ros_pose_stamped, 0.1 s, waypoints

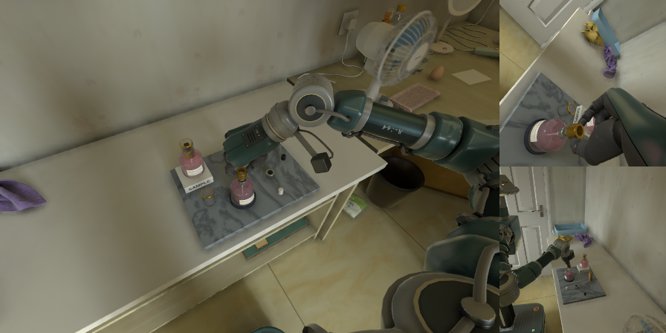R 435 -139 129, 30 4 -95, 2 100 5, 11, tips 16 28 124, 15 62 125, 7 45 63, -10 42 56, -22 42 51. Camera 123 -33 541, 59 -24 -77, -38 -92 0
pose: {position: {x: 0.4351, y: -0.1392, z: 0.1290}, orientation: {x: 0.015, y: 0.988, z: 0.022, w: 0.152}}
gripper: {position: 0.0107}
thumb: {thumb_x: 0.0156, thumb_y: 0.0277, thumb_z: 0.1239}
index: {index_x: 0.0154, index_y: 0.0620, index_z: 0.1253}
middle: {middle_x: 0.0067, middle_y: 0.0449, middle_z: 0.0627}
ring: {ring_x: -0.0098, ring_y: 0.0423, ring_z: 0.0560}
little: {little_x: -0.0221, little_y: 0.0418, little_z: 0.0511}

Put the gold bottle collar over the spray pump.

pose: {position: {x: 0.4341, y: -0.1400, z: 0.1150}, orientation: {x: 0.016, y: 0.988, z: 0.023, w: 0.150}}
gripper: {position: 0.0000}
thumb: {thumb_x: 0.0165, thumb_y: 0.0377, thumb_z: 0.1217}
index: {index_x: 0.0169, index_y: 0.0521, index_z: 0.1224}
middle: {middle_x: 0.0067, middle_y: 0.0448, middle_z: 0.0631}
ring: {ring_x: -0.0099, ring_y: 0.0425, ring_z: 0.0557}
little: {little_x: -0.0214, little_y: 0.0410, little_z: 0.0518}
